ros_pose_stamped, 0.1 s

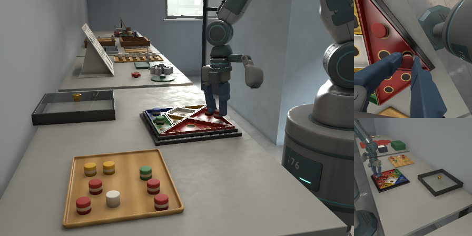R 307 -216 57, -3 8 -100, -42 90 8, 26. Base. Camera 854 653 394, -38 -86 -33, -91 41 0
pose: {position: {x: 0.3072, y: -0.2161, z: 0.0567}, orientation: {x: 0.217, y: -0.975, z: -0.041, w: 0.008}}
gripper: {position: 0.0260}
base: {forward: 0.0000, left: 0.0000, turn_left: 0.000}

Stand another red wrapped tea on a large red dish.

pose: {position: {x: 0.3076, y: -0.2157, z: 0.0445}, orientation: {x: 0.217, y: -0.975, z: -0.040, w: 0.008}}
gripper: {position: 0.0202}
base: {forward: 0.0000, left: -0.0001, turn_left: 0.000}
